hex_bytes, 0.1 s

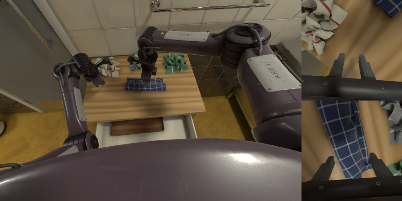R -17 577 456, -3 98 20, 21 -19 96, 75. L -280 569 432, -4 95 32, 52 30 -80, 30. Base. Camera 787, 0 88 47, 100 0 0

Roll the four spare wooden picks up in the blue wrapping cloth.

8277D47F47F77FD75451A7BA8027DA810807892B94800800800
